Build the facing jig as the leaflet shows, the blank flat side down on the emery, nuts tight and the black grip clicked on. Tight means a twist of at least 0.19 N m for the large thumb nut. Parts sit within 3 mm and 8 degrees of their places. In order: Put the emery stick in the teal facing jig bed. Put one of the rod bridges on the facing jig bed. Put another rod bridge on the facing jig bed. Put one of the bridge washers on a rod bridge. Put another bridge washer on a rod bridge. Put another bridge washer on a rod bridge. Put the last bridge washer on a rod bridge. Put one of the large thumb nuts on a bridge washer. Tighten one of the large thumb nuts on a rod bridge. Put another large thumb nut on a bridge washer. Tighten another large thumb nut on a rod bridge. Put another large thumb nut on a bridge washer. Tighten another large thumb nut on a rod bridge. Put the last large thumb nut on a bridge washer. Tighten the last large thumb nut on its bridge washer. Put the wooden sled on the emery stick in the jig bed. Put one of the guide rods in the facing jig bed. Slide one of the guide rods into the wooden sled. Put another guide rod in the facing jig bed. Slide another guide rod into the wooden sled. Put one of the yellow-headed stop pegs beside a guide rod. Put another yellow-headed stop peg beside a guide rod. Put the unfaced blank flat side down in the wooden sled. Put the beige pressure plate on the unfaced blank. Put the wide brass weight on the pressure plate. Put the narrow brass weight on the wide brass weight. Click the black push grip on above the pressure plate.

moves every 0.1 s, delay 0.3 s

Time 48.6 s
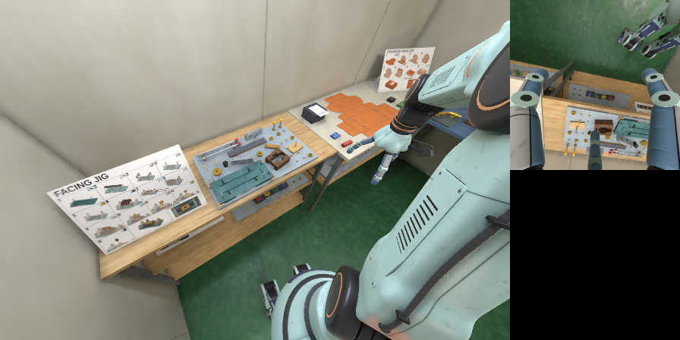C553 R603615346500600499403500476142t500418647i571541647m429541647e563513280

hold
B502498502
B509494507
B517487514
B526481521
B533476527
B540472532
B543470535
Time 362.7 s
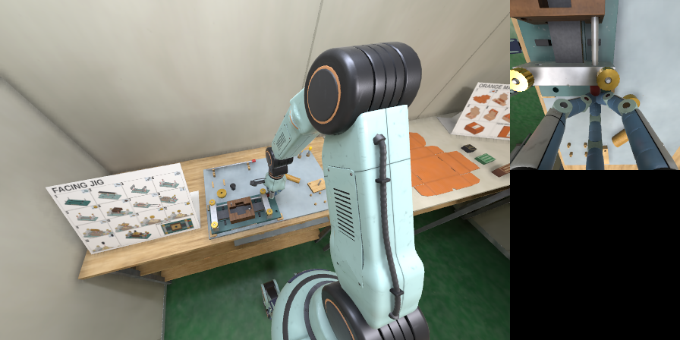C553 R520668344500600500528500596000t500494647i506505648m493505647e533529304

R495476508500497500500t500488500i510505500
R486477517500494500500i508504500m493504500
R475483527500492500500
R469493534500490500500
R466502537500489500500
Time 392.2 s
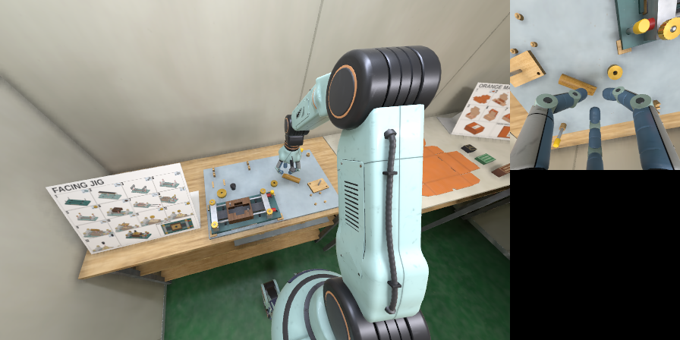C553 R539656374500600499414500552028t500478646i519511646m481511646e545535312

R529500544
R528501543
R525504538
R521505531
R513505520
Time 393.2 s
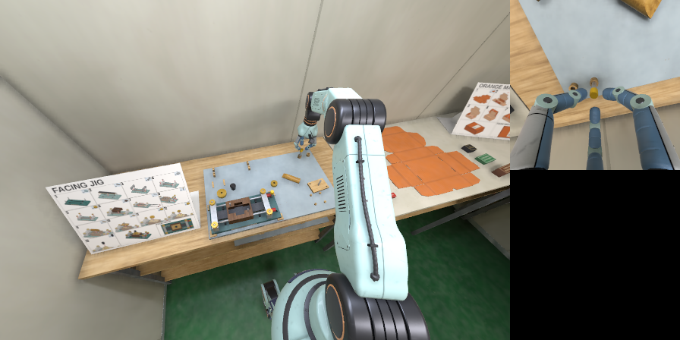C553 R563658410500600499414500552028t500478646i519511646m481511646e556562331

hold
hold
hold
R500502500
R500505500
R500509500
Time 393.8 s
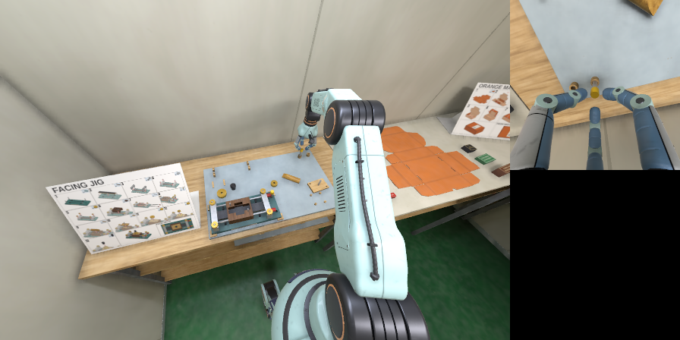C553 R563658410500600500414500552028t500478646i519511646m481511646e556562331

R500512500
R500511500
R500507500
R500503500
R500501500
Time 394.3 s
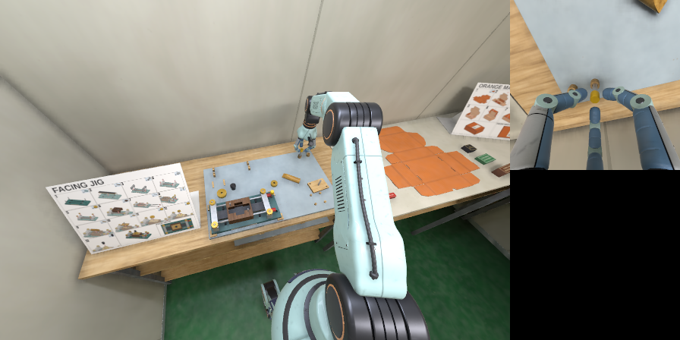C553 R563663410500600500414500552028t500478646i519511646m481511646e556564332

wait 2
Rt500505500i496498500m504498500
hold
Rt500505500i496498500m504498500
Rt500505500i496498500m504498500
Rt500505500i496498500m504498500
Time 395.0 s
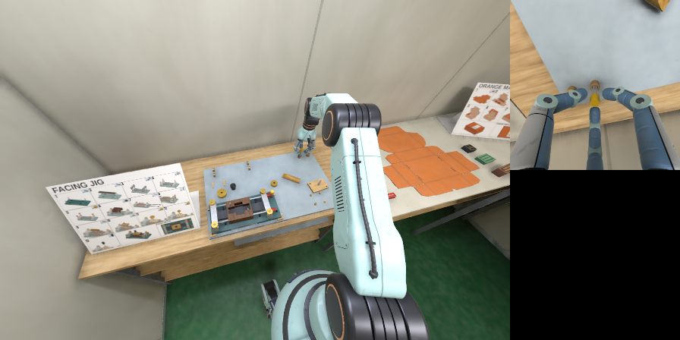C553 R563664410500600500414500552022t500482646i517510646m483510647e556565332

Rt500505500i496498500m504498500
Rt500505500i496497500m504497500
Rt500504498i495497497m506496497
Rt500510494i486491491m515491491
Rt500517489i478487484m522487484
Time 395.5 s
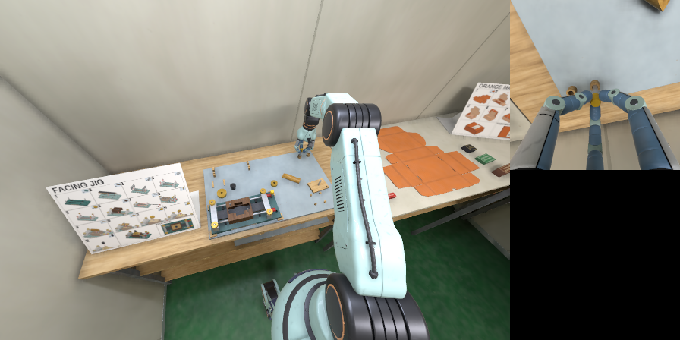C553 R563664410500600500414500552013t500487647i513508647m487508647e556564332

R500498500t500518489i477487484m523487484
R500493500m522487484
R499487497
R497482492
R491482481
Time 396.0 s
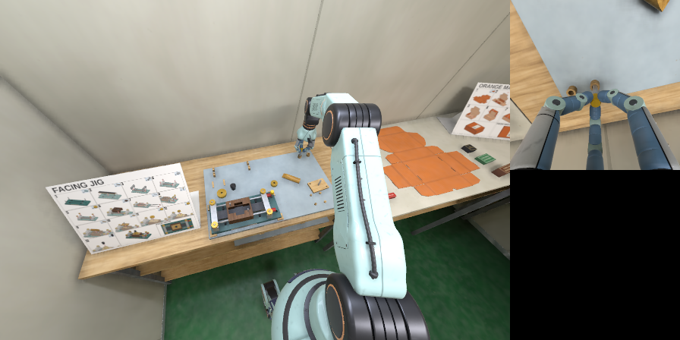C553 R563663410500600500414500552010t500488646i512506646m488507646e556564331

R485486469
R481490459
R479493454
R478494453
R478495452
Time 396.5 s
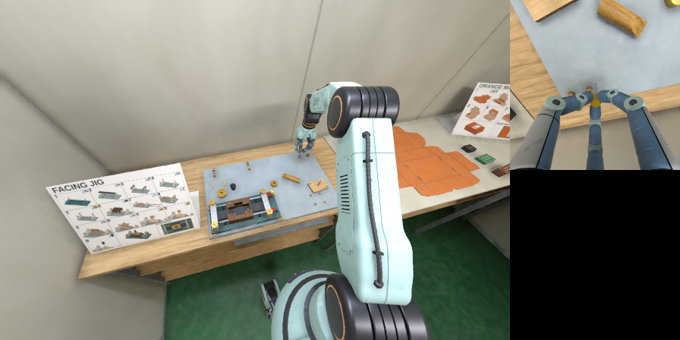C553 R556655395500600500414500552010t500488646i512506646m489507646e553547323

R477495452
R477495452
R477495452
R477495452
R477494452
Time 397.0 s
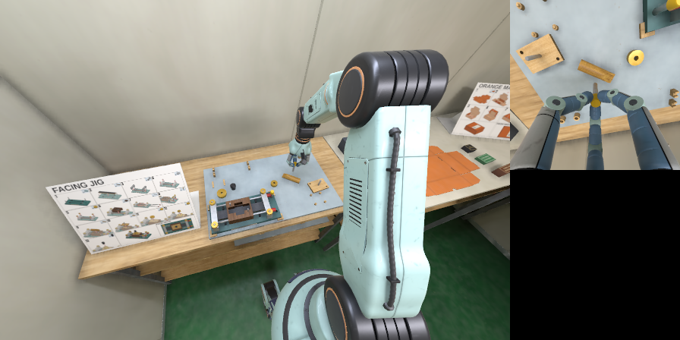C553 R545652371500600501414500552010t500488646i512506646m489507646e547530307

R478494452i477489484
R478495452
R477495452
R479498456
R482504462
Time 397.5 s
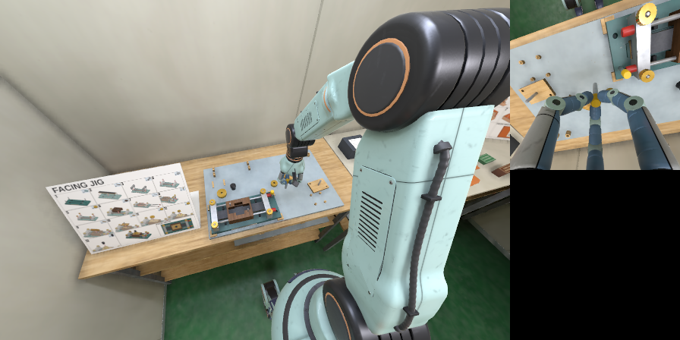C553 R531649342501600501414500552010t500488646i512506646m489507646e542518291

R487512473
R493520486
R497521495
R499515499
R500508500
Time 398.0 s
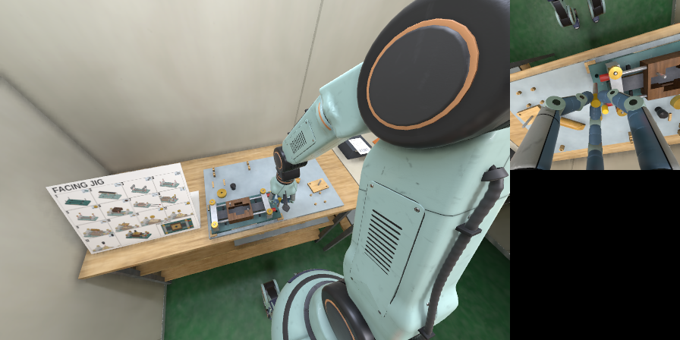C553 R525653327501600500414500552010t500488646i512506646m489507646e539516286

R500504500
hold
Ri477489485m521486484
hold
hold
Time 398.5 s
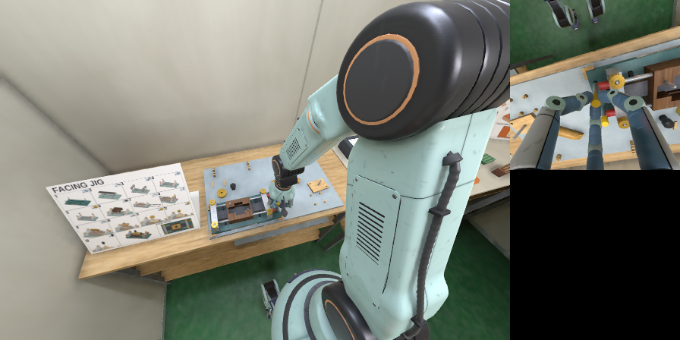C553 R524658327500600500414500552010t500488646i512506646m489507646e537518289

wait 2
R500501500
R500502500
R500504500
R500505500
R500505500
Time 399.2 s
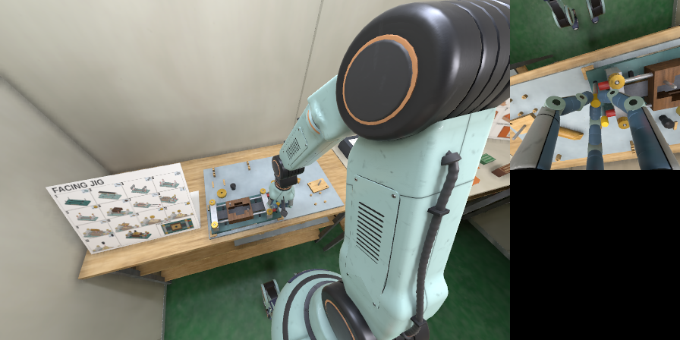C553 R524659327500600500414500552010t500488646i512506646m488507646e537518290

R500505500
R500504500
R500502500
hold
hold
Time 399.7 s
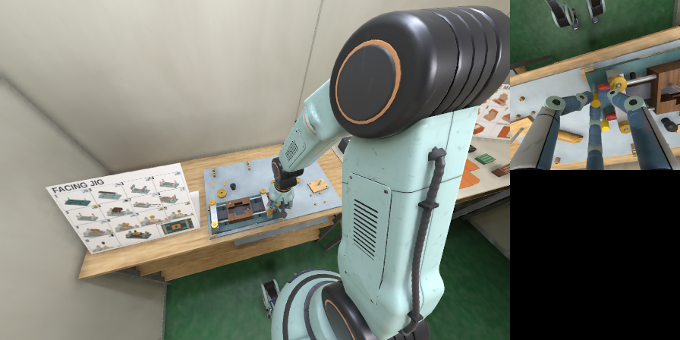C553 R524661327500600500414500552010t500488646i512506646m488507646e537520292

R500501500
R500502500
R500503500
R500504500
R500503500
R500502500
hold
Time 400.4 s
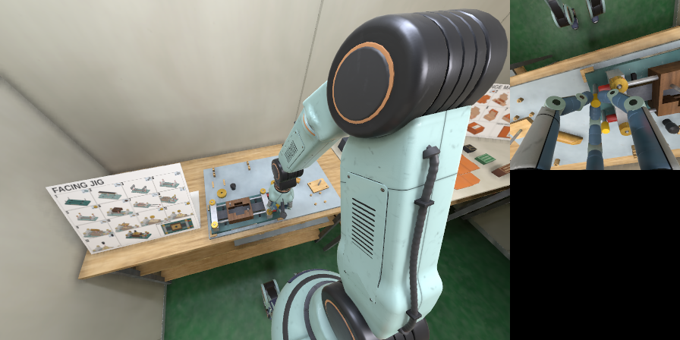C553 R524663327500600500414500552010t500488646i512506646m488507646e536521293

R500501500
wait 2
Rt500509495i488495493m511492493
Rt500499500i499500500m501500500
Rt500498500i502501500m498501500
Rt500496500i504502500m497502500
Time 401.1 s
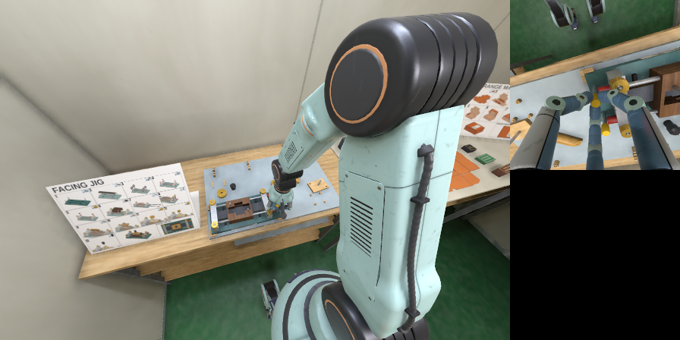C553 R524663327500600500414500552010t500488646i512506646m488507646e536521294

Ri504503500m497502499
hold
Rt500499500i505503502m499501500
Ri506503502
R500498500i507504502
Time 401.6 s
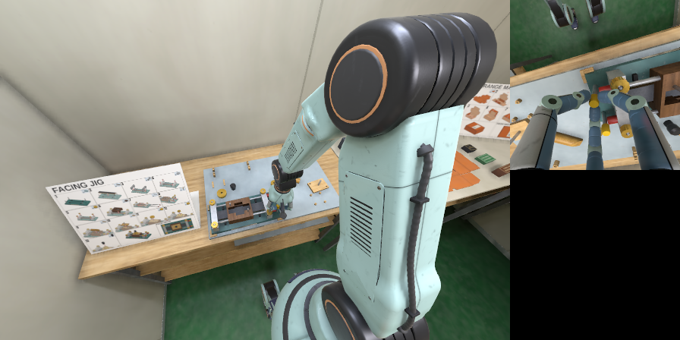C553 R524663327500600500414500552017t500483646i512507644m484509646e536521294

R500494500i508504502
R500489501500498500500i507504502
R501484504500495500500t500499500i502501501
R505485511500488500500t500498500i499499500
R510490520500479500500i498499500
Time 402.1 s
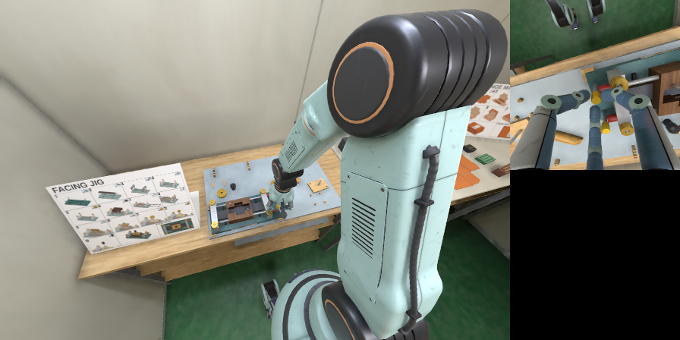C553 R524660327500600500413500550023t500483646i519511646m483510646e537519292

R513498526500471500500t500498500m499500500
R514504530500467500500i499500500
R515508532500465500500
R515510531501464499500
R515510531501464499500
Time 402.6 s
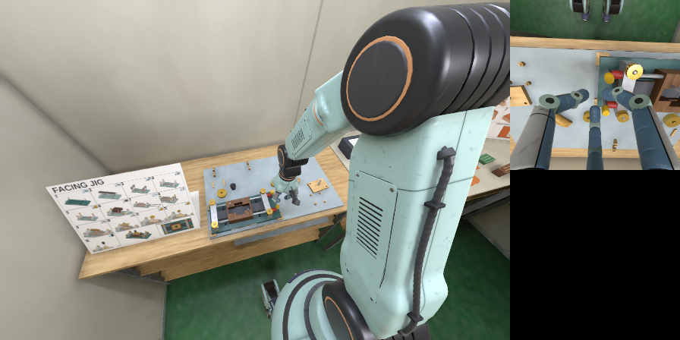C553 R530657340500600499400500504024t500480646i518510646m483510646e540520294

R516510532501463499500
R516510532501464500500
R515510531500464500500
R514510530500465499500
R513511527501469499500
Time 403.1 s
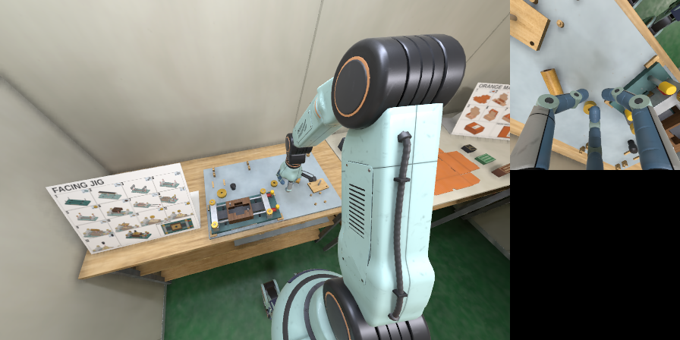C553 R538662356500600500416500445024t500480646i518510646m483510646e543529306

R510509521501476500500
R507507512501485500500
R503504505501493500500
R501502502501497500500
hold
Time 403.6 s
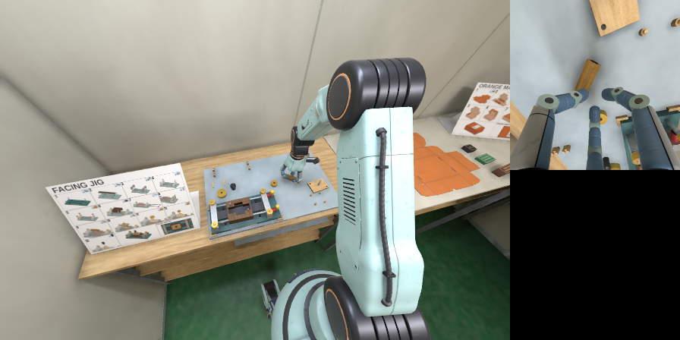C553 R544668368500600500454500411024t500480646i518510646m483510646e546537314

R500500500
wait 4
Rt500489501i495497501m505497501
hold
Rt500489500i495497500m505497500
Rt500489500i494497500m506497500
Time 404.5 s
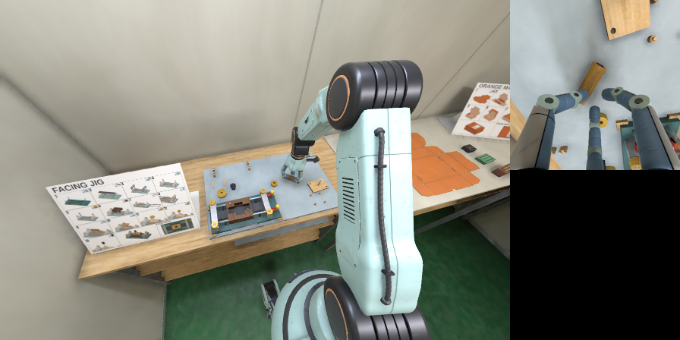C553 R544668369500600500456500410025t500478646i517510647m483509646e546537315

Rt500489500i494497500m506497500
Ri495497500
Ri497498499m503498499
Ri498499499
hold
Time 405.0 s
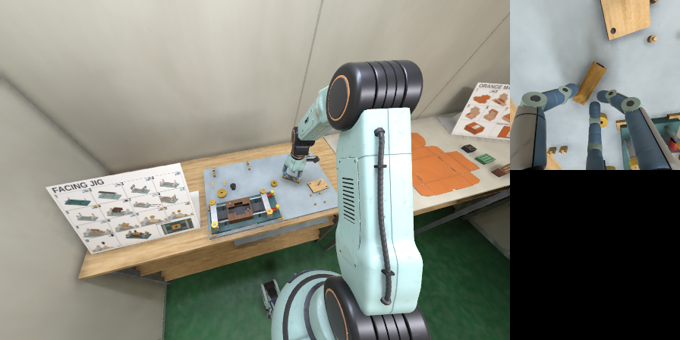C553 R544668369500600500456500410024t500460647i509505648m491505647e546537315

hold
R500501500
R500503500
R501507500500499500500
R501510500
R500511500
R500512500
R500509500
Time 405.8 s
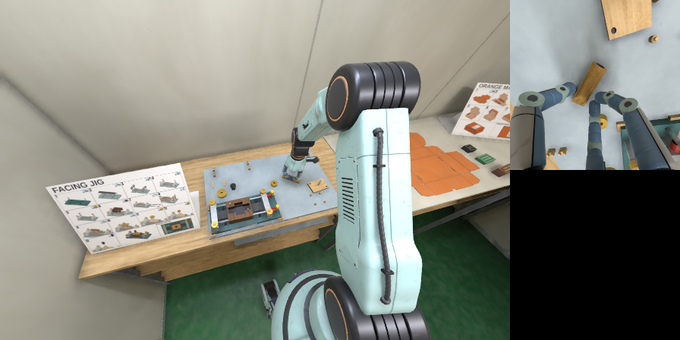C553 R544670369500600500457500410023t500459647i507504647m492504647e546539316

R500505500
R500502500
R500501500m501500500
hold
hold
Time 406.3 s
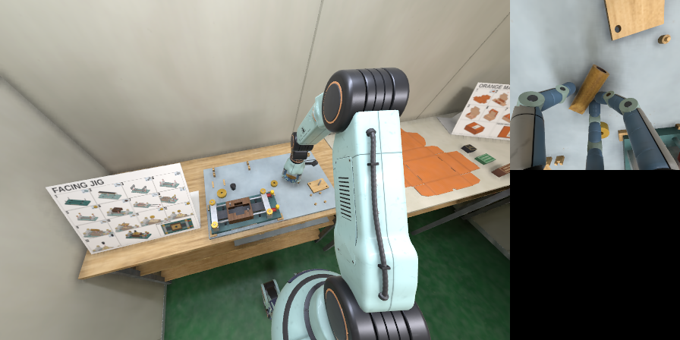C553 R544675369500600500456500410023t500459647i507504647m492504647e546541318

Rt500506502
Rt500504503
Rt500505502
Rt500508500
Rt500510499
Rt500511499
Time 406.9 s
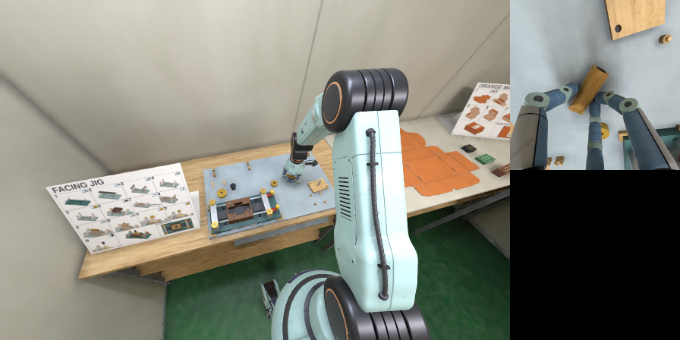C553 R544675369500600500456500410020t500463649i507504647m493504647e546541318

Rt500512498i499498499
Rt500513497i499496499m501497499
Ri499494498m501494498
Ri498491497m501491497
Ri497490496m503490496
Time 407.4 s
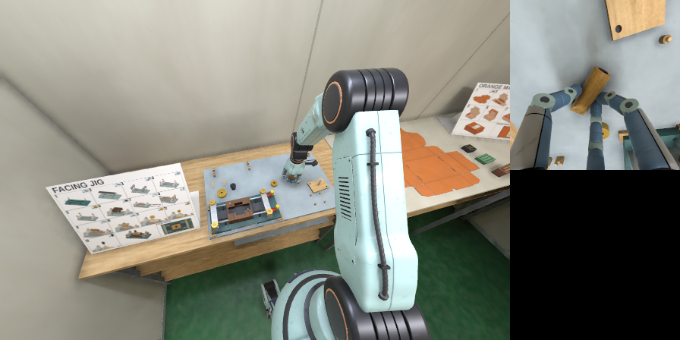C553 R544675369500600500456500410018t500469650i507507647m493507647e546541318

Ri496490496
R500500500
R499496500
R498492499500502500500
R493486495500508500500
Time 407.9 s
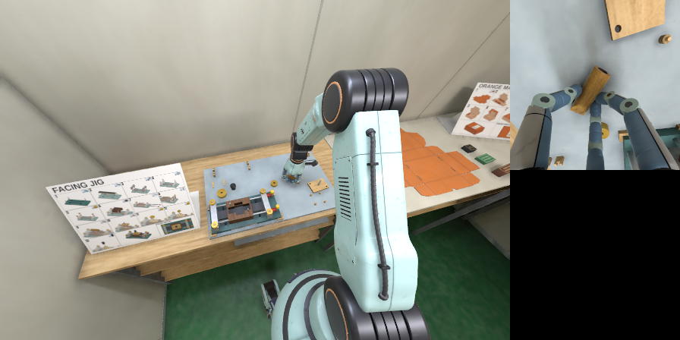C553 R544675369500600500456500410017t500468650i507505647m493505647e546541318

R487481492500515500500
R482481489500521500500
R478482486499526500500
R476483485499528501500
R476483485500528501500
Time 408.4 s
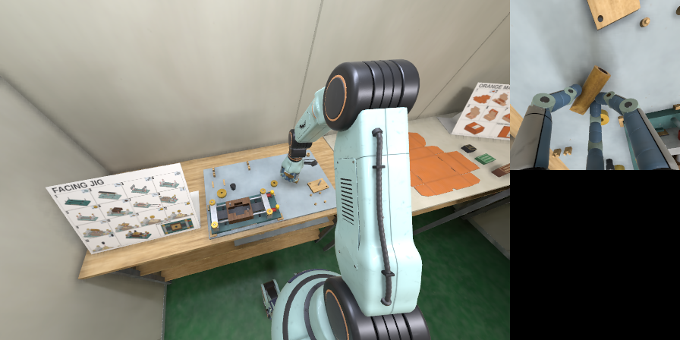C553 R538666365500600500435501424017t500468650i507505647m493505647e544535313

R476483484500528500500
R475483484499528500500
R475485485499528501500
R476487485500528501500
R476491485500528500500
